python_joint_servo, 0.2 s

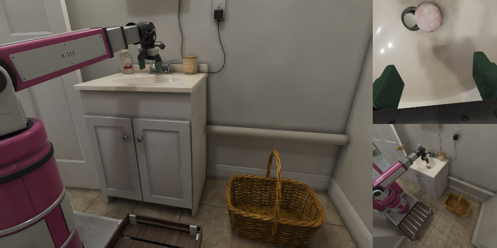R joints -78 100 78 83 5 -92 3, 70 706 860, -6 16 -98, 96 -24 -10, 94. Camera 528 -330 979, -23 90 -37, 97 24 -3
arm.servo_j([-1.363, 1.746, 0.078, 0.083, 0.095, -1.598, 0.056])
arm.gripper.move(0.094)

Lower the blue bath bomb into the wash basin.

arm.servo_j([-1.358, 1.801, 0.074, 0.079, 0.096, -1.656, 0.057])
